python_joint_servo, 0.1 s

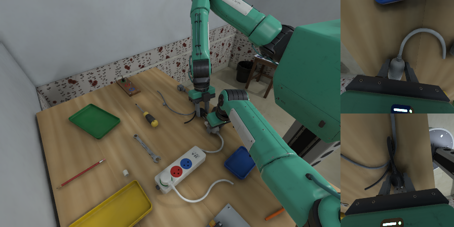R joints -49 130 28 134 100 -40 -30, 403 -229 24, -2 25 -97, -100 -5 0, 34. L joints 88 9 -98 113 -100 68 -161, 399 -126 19, 1 -27 -96, 100 6 -1, 42. Torso joints 526. Base. Camera 705 246 554, -21 -69 -70, -95 32 -3
right.servo_j([-0.849, 2.264, 0.495, 2.337, 1.746, -0.705, -0.522])
right.gripper.move(0.034)
left.servo_j([1.536, 0.152, -1.716, 1.973, -1.749, 1.188, -2.803])
left.gripper.move(0.042)
torso.move(0.526)
base.move(0.000, 0.000, 0.000)

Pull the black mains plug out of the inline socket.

right.servo_j([-0.766, 2.232, 0.520, 2.351, 1.839, -0.777, -0.567])
right.gripper.move(0.025)
left.servo_j([1.547, 0.157, -1.705, 1.982, -1.733, 1.197, -2.802])
left.gripper.move(0.057)
